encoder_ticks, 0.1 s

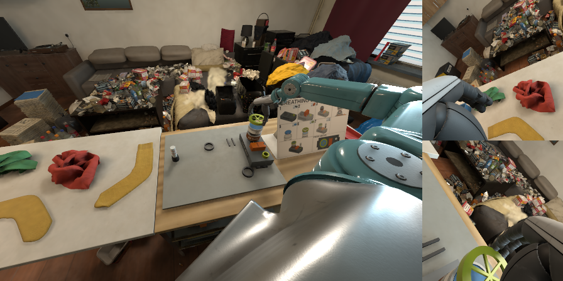R joints 91 105 -96 101 84 -44 9, 373 -590 194, 0 0 -100, 98 -18 0, 72, tips 15 4 124, 21 90 126, 4 91 125. L joints 125 50 -73 100 89 -103 50, 449 249 526, 0 0 -100, -100 0 0, 96, tips 15 12 123, 21 -106 124, 4 -106 125. Torso joints 385. Head -42 45. Camera 105 -55 594, 53 -47 -70, -67 -75 0
3086,3243,952,3198,3000,1546,2147,72,15,4,124,21,90,126,4,91,125,3473,2615,1220,3191,3057,873,2616,96,15,12,123,21,-106,124,4,-106,125,385,1573,2555

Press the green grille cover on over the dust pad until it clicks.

3078,3243,941,3194,2998,1564,2144,57,16,35,121,20,71,125,4,79,124,3474,2615,1220,3191,3057,873,2616,96,15,12,123,21,-106,124,4,-106,125,385,1574,2555
